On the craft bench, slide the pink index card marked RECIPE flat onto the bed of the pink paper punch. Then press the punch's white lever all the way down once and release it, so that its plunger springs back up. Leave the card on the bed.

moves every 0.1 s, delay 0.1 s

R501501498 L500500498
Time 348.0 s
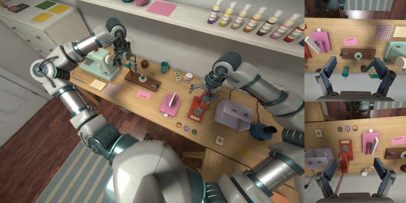C564 R562619315500600501410500544096e613577253 L461618362500600500410500544096e395580316

L500503498500494500500
R500500498 L501509499501485500500
L501516499501474500500
L501523500502462499500
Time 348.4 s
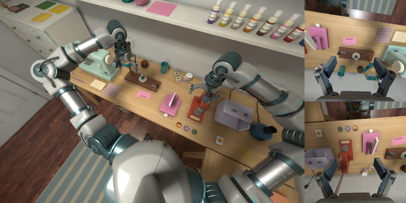C564 R562619315500600500410500544096e613577253 L461621363499600501403499523096e394581316

L500527501502454499500
L500528501502451499500
L501529501502451500500e508513513
L501528501502451501500e509511513
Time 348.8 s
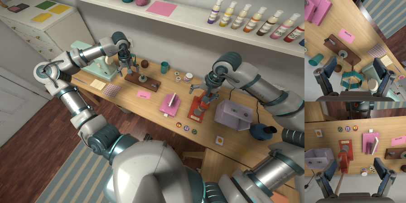C564 R562619315500600500410500544096e613577253 L461632364498600503408500461096e393584316

L501529501502451501500e511509513
L501528501502451501500e512508513
L501529500501450501500e514505513
L501528501501450501500e516507515
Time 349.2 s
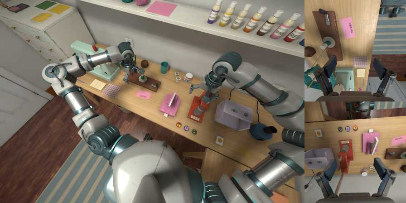C564 R562619315500600500410500544096e613577252 L461647365493600502469499405096e395590320

L501528502500451501500e517509516
L501529502500451501500
L502529502500451502500
L502528503499451502500e517512515
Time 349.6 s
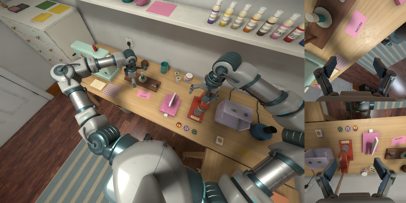C564 R562619315500600500410500544096e613577252 L462660367491599495543500410096e398595325

L502528503499450501500
L503529503499450501500
L503528504499451501500
L503528504499451500500e515508511
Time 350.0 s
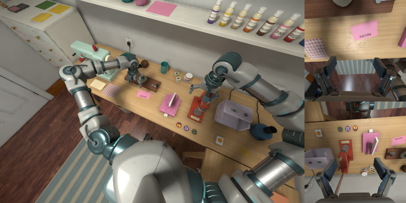C564 R562619315500600501410500544096e613577252 L463673369495599487594500465096e401600328

L503529505498451500500e514509510
L504528506498451499500e511514509
L504528506498451499500e508519508
L504528507499451499500
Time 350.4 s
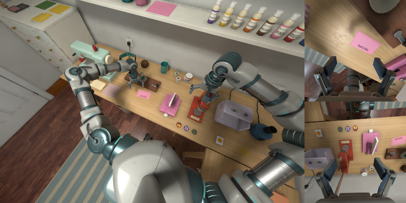C564 R562619315500600501410500544096e613577252 L465686372506598484592500539096e402605329

L504528508499451498500
L505527509499452498500
L504523507499459498500
L503517505500470498500
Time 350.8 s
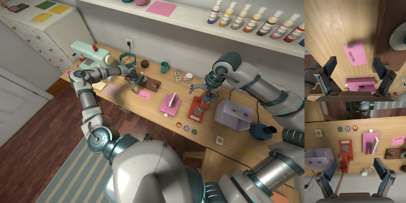C564 R562619315500600500410500544096e613577252 L467698377518598490545501589096e402610330

L502510503501481499500
L501505500501489500500
L501502499500495500500
hold
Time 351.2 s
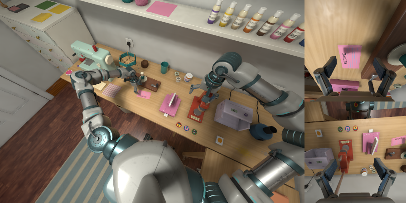C564 R562619315500600500410500544096e613577252 L467701378520598494525500597096e402612330

hold
L500499498501500500500
Le512498507
hold
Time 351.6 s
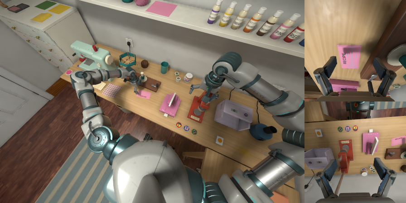C564 R562619315500600500410500544096e613577252 L467701378520598495525500597096e402611330

hold
L499505493500500500496
L498510488500500500493e506511504
L497515487
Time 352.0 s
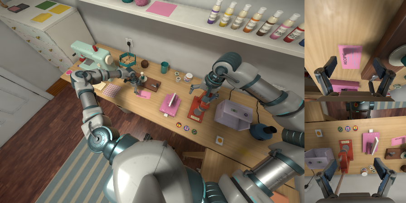C564 R562619315500600500410500544096e613577252 L467703377520598495525500597091e402611330

L497517488
L498516492
L499513497
L500509499
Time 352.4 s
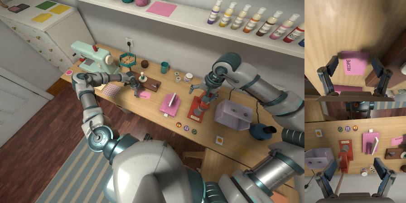C564 R562619316500600500410500544096e613577253 L466711374520598495525500597089e402615330

L501505498
L500502498
hold
hold
L500502498
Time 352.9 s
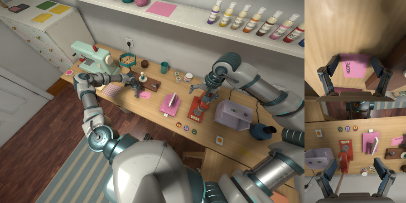C564 R562619316500600500410500544096e613577253 L466712374520598495525500597089e402616330

L500503498
hold
L500503498
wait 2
L500503498500500500490
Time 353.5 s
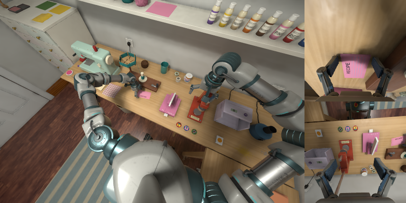C564 R562619316500600501410500544096e613577253 L466712374520598495526500597090e402616331

L500503498500500500490
L500503498501500500490
L500506498501500500490
L500506498500500499490
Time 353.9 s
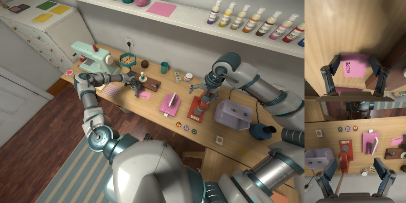C564 R562619316500600501410500544096e613577254 L466712374519598495526500597081e402616331

L500507499501500499496
L500508499501500500495
hold
L500506499
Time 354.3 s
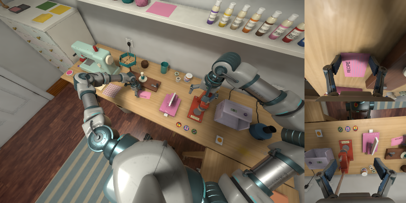C564 R562619316500600501410500544096e613577254 L466711375519598494526501597076e402616331

L500502498
L501496497
L504488495
L508480491
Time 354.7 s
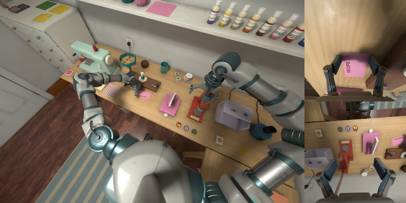C564 R562619316500600500410500544096e613577253 L466711373520598495525500597075e401615330

L512478487500502500500
L517482483500503500500
L522488479500503500500
L525494476499503500500
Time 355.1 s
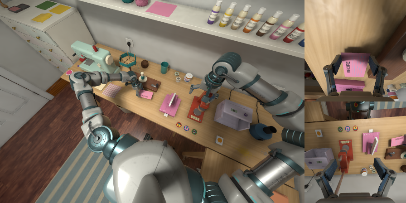C564 R562619316500600501410500544096e613577253 L473702368520598495528499596075e401612329

L528498473499504500500e522497513
L530500471500504500500e528497515
L531501471500504500500
L531501471500504500500
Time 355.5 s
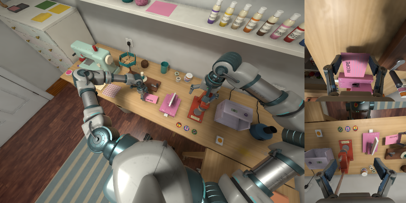C564 R562619316500600500410500544096e613577252 L486701357519598493533500594075e409610333

L530502470500504500500
L529500472500504499500
L526500475500503500500e529501511
L522501478500503500500e529500510
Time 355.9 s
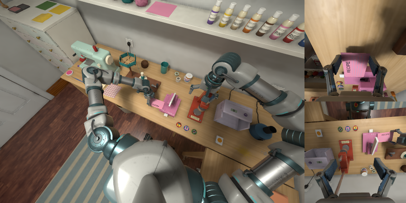C564 R562620316500600500410500544096e613577253 L499701345519598492539500592075e419609338

L518501482
L514500486500502500500
L509500490
L505500494
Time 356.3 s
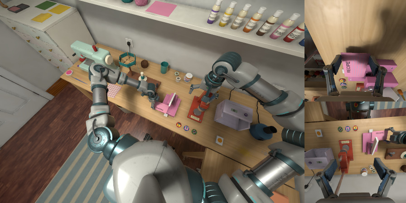C564 R562619315500600500410500544096e612577253 L506701338518598492542500591075e425608340

hold
L500501498
hold
hold
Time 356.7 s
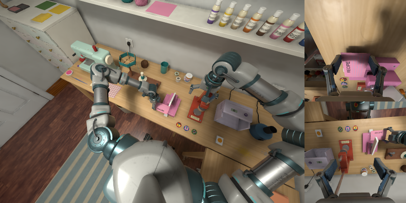C564 R562619315500600500410500544096e612577253 L507701338519598491542500591075e425609340

hold
hold
L499500497
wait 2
L500501498
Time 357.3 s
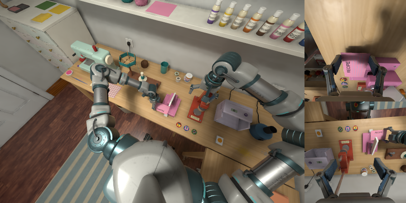C564 R562619315500600500410500544096e612577253 L507701337519598491542500591075e425609340

hold
hold
L503501498
L506501498
L510503498
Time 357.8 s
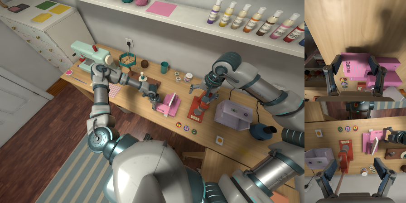C564 R562619315500600500410500544096e612577253 L508701337519598491542500591075e427609340

L514504498
L517504497
L518504495
L517503494500501499500
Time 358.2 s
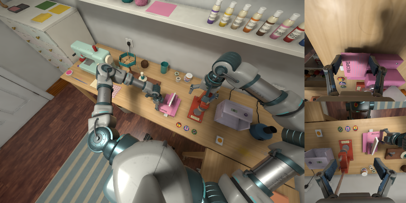C564 R562619315500600500410500544096e612577253 L515703337518598491542500591075e434610342

L515502493e521503503
L511501493500500500500e518502502
L507501495
hold
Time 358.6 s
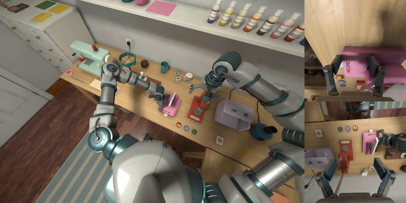C564 R562619315500600501410500544096e612577253 L520703335519598491543500590075e439610342

hold
hold
hold
L500501498501500500515
hold
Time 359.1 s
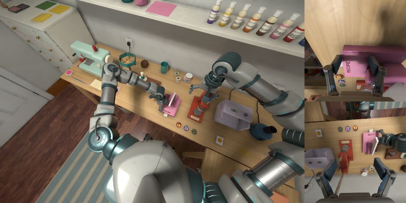C564 R562619315500600500410500544096e612577253 L520703335519598491543500590075e439610343

L499501499500500500500
L499501499
L499496499
L499487498
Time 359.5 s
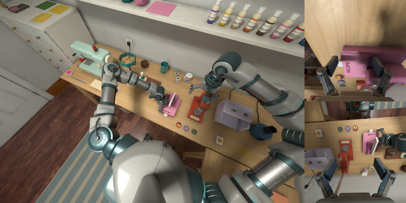C564 R562619315500600500410500544096e612577253 L520703335519598491543500590090e439610342

L498475500501500501469
L498462502502500503500
L498453503502500504460
L499447504502500506460e506471496
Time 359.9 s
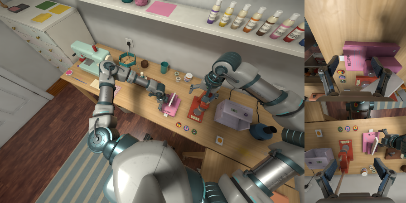C564 R562619315500600500410500544096e612577253 L520690336517598493543499590074e436601341

L502446503503500507460
L509448501503500508463
L520460498503500508476
L535479495503500507500
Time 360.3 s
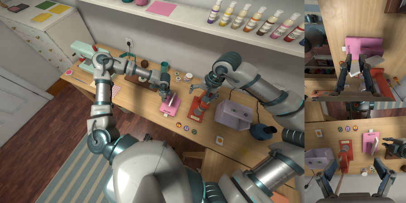C564 R562619315500600500410500544096e612577253 L522666338507600497542500591006e443587339

L536499494502500505500
L524514494501500503500
L510521493501500501500
L499522490
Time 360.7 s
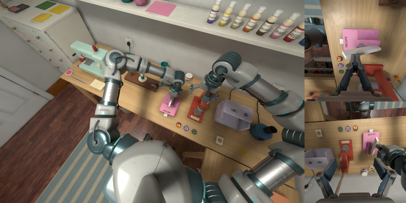C564 R562619315500600500410500544096e611577253 L534667336500600499543501590000e457588338

L494521489
L494522490
L495521492
L496519494
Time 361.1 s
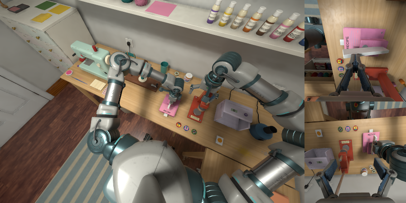C564 R562619315500600501410500544096e612577253 L533676332500600500543500590000e458592340

L497517495
L497515496
L498511497e506508501
hold
